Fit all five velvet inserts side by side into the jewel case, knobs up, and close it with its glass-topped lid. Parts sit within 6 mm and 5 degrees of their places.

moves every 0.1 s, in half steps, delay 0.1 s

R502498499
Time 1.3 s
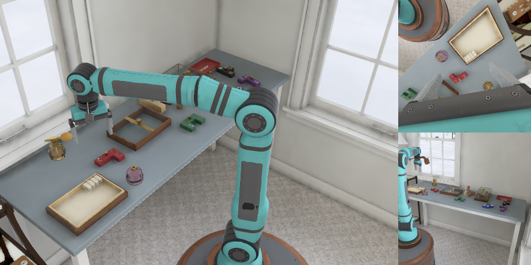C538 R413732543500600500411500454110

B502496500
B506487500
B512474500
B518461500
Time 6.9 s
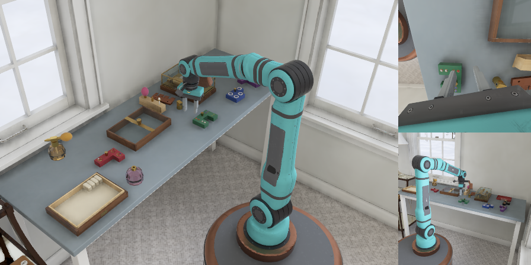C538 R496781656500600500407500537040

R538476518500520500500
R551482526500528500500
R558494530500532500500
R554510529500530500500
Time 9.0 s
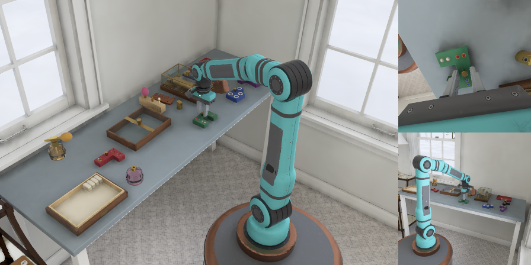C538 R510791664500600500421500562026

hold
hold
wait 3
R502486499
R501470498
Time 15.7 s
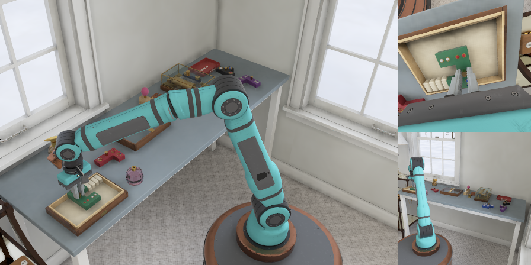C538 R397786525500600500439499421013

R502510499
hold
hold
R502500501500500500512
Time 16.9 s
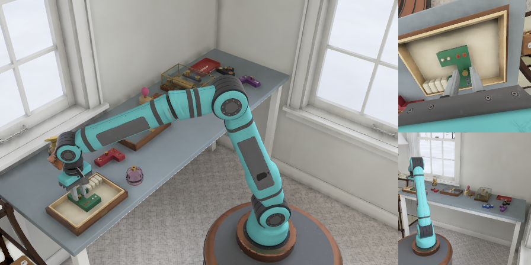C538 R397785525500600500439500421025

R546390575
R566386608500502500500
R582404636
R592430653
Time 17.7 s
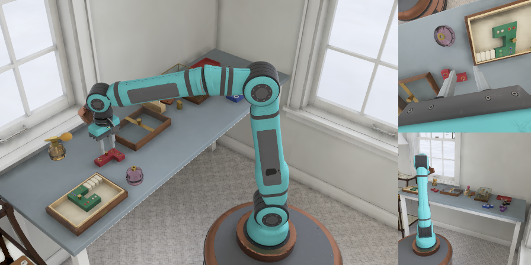C538 R421762566499600499438499422040

R599500664502502499500
R599498664
R599498664
R599498664
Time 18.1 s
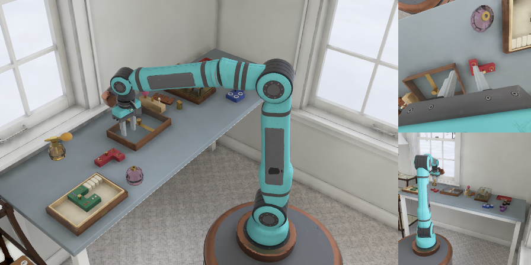C538 R437762594499600499437499423040

R597500663
R599500664501502498500
R599500664
R599500664502502499500
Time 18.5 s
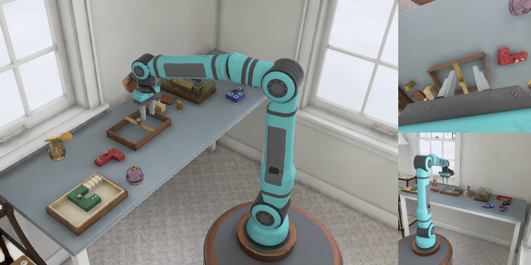C538 R454762622499600499436499423040

R599500664
R599500664502502499500
R598498666
R598500666
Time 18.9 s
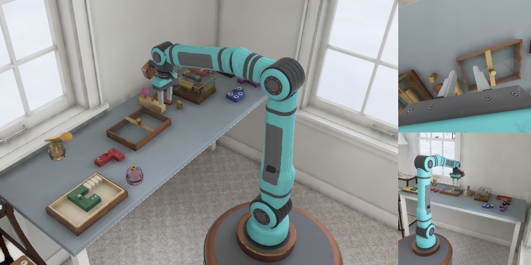C538 R472762653499600499435499424040

R598500666
R598500666502502499500
R598500666
R598498666
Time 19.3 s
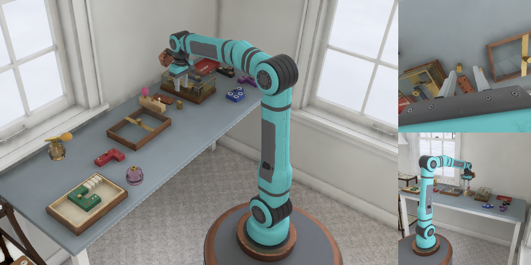C538 R487762678499600499435499424040

R596500665
R596500665
R596500665502502499500
R599500664
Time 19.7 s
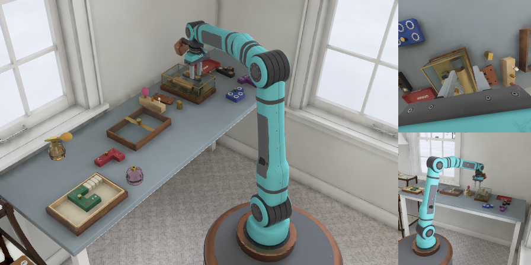C538 R503762706499600499434499425040

R599500664
R598502666
R596510665501502498500
R596522665
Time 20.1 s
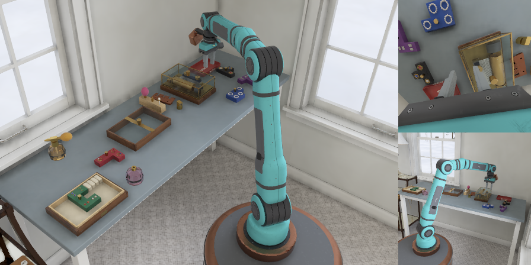C538 R522762737499600500433499425040

R594546660
R590572653
R577588632
R564590607502502499500
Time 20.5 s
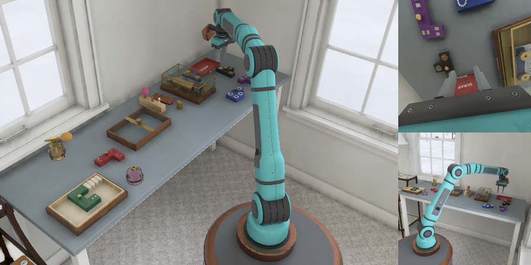C538 R537772764500600499433499426040

R541568571
R523544542
R509518519
hold
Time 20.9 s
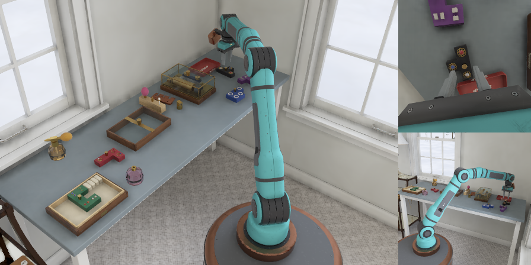C538 R543781773500600500432500426040

R500500500
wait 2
R499498498
hold
R497498495
R495498494
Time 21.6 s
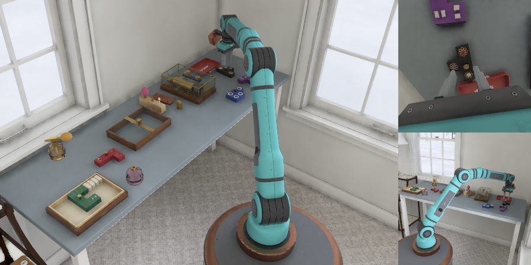C538 R543782774500600500432500426040

hold
hold
hold
R499510496
R498526493
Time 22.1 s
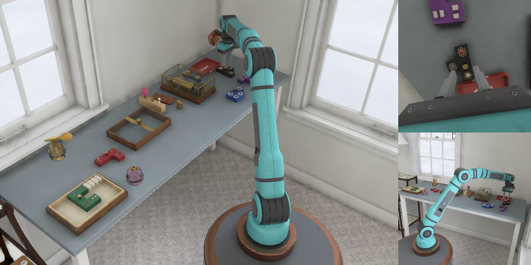C538 R543782774500600500432500426040

R496536493
R497536495500500500486
R499528496
R501520498
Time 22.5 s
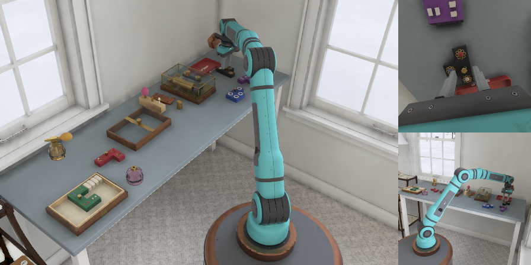C538 R542788773500600500432500426028

hold
R499502498
hold
R499498498500500500474
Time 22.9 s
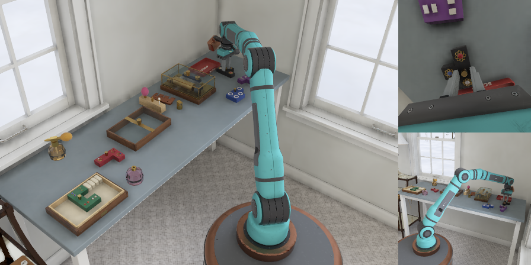C538 R543791773500600500432500426026

hold
hold
hold
hold
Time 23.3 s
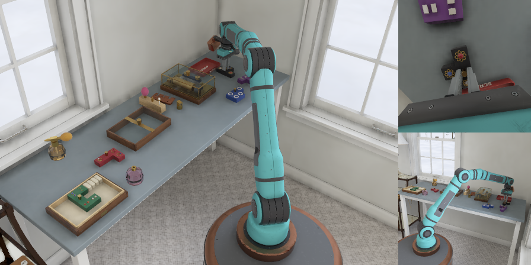C538 R543791773500600500432500426013

hold
R499484498
R499466498
R499428496
R498396493
R490372478500502500500
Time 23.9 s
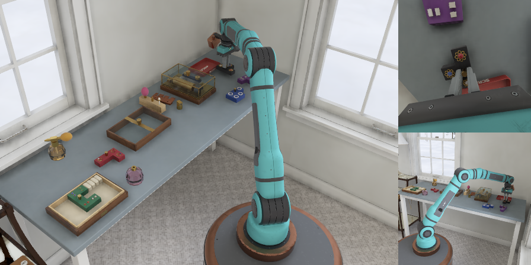C538 R542784773500600500432500426013

R477368460500506500500
R457378427500514500500
R443394399500518500500
R429420374500522500500
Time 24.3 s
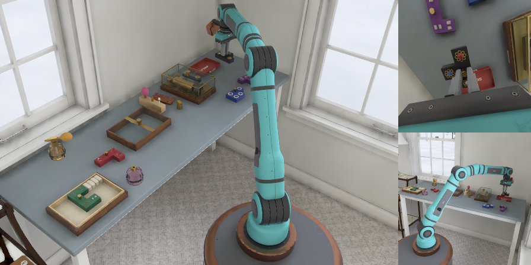C538 R538763765500600500429500430013

R422448364500524500500
R420474359500526500500
R418488358500526500500
R418494356500526500500
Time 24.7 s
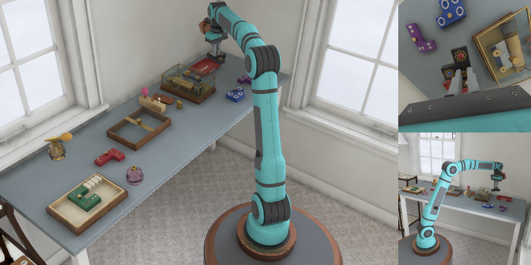C538 R525755742500600500419500441013

R418496356499526502500
R420498357499526502500
R420498359499526502500
R420496359498524499500
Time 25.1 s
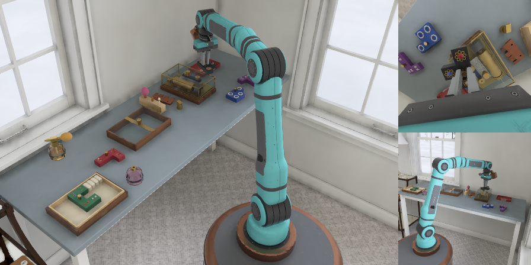C538 R511755718500600500411500454013

R418496358498524499500
R420496359500524500500
R420498359499526502500
R420496357499526502500
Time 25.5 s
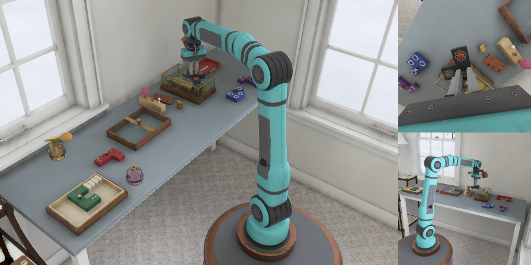C538 R497754694501600500405501468013

R420498357499526502500
R420498359500526500500
R420498359500526500500
R420496359498526501500
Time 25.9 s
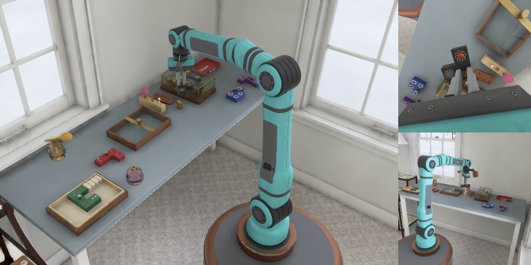C538 R481755666501600501401501485013

R420496359498524501500
R420496359498524501500
R420496359499526502500
R420498359499526502500
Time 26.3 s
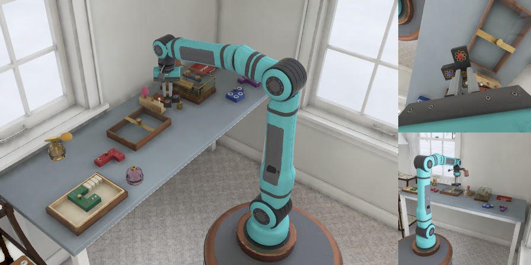C538 R467755642500600501400500500013

R420496359499526502500
R420496359498524499500
R417496360498524499500
R417498360498526501500
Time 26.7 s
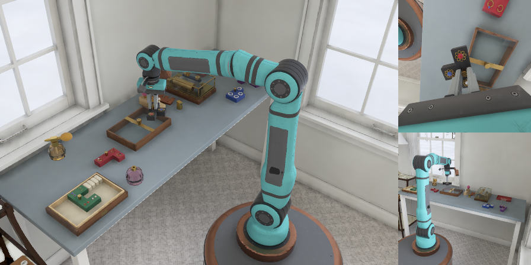C538 R453755618501600501401501516013

R418498358499526502500
R420496359499526502500
R420496359499524502500
R420496359498524501500
